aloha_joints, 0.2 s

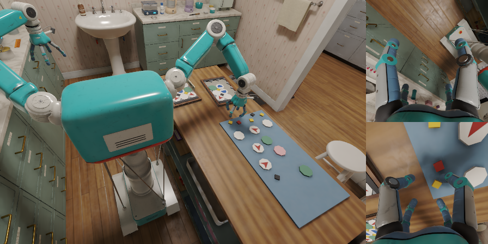R joints 128 78 91 120 71 58 -104, -69 -601 76, 0 0 -100, -43 90 0, 66, tips 0 -39 123, 40 0 123, 0 40 123, -40 0 123. L joints 119 66 -93 83 -61 97 -49, 499 282 274, 0 0 -100, 0 -100 0, 126, tips 0 73 123, 73 0 123, 0 -73 123, -73 0 123. Torso joints 340. Base. Camera -598 10 768, 60 -32 -74, -41 -91 6
[2.078, 1.152, -1.614, 1.449, -1.072, 1.699, -0.864, 1.00, 0.000, 0.073, 0.123, 0.073, 0.000, 0.123, 0.000, -0.073, 0.123, -0.073, 0.000, 0.123, 2.226, 1.358, 1.590, 2.096, 1.234, 1.004, -1.815, 0.52, 0.000, -0.039, 0.123, 0.040, 0.000, 0.123, 0.000, 0.040, 0.123, -0.040, 0.000, 0.123, 0.340, 0.000, 0.000, 0.000]

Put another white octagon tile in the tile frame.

[2.078, 1.152, -1.614, 1.450, -1.073, 1.699, -0.864, 1.00, 0.000, 0.073, 0.123, 0.073, 0.000, 0.123, 0.000, -0.073, 0.123, -0.073, 0.000, 0.123, 2.234, 1.489, 1.484, 2.060, 1.257, 1.051, -1.923, 0.52, 0.000, -0.040, 0.123, 0.040, 0.000, 0.123, 0.000, 0.040, 0.123, -0.040, 0.000, 0.123, 0.340, 0.000, 0.000, 0.000]
